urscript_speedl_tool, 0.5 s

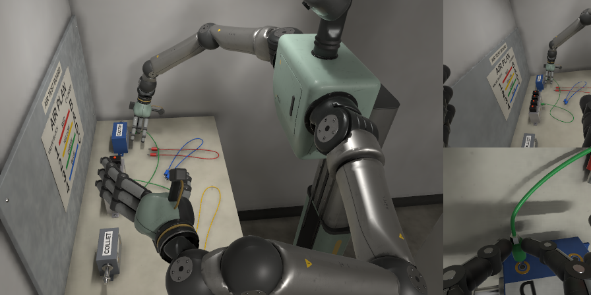R -329 1008 1347, -23 96 -14, 15 -10 -98, 8, tips 0 -14 144, 23 78 145, 0 11 146, -23 79 145. L -110 455 470, -42 10 90, 87 34 36, 126, tips 0 76 145, 23 -74 147, 0 -74 147, -23 -74 147. Base. Camera 1939, 3 63 78, 100 -5 0

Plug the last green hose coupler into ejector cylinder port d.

speedl(in_tool([-0.016, 0.000, 0.003, 0.00, 0.00, 0.01]), a=5) # right
rq_move(255) # right
set_thumb([0.000, 0.000, 0.000]) # right
set_index([0.000, 0.000, 0.000]) # right
set_middle([0.000, 0.000, 0.000]) # right
set_ring([0.000, 0.000, 0.000]) # right
speedl(in_tool([0.000, 0.000, 0.000, 0.00, 0.00, 0.00]), a=5) # left
rq_move(0) # left
set_thumb([0.000, 0.000, 0.000]) # left
set_index([0.000, 0.000, 0.000]) # left
set_middle([0.000, 0.000, 0.000]) # left
set_ring([0.000, 0.000, 0.000]) # left
set_base([0.000, 0.000, 0.000])
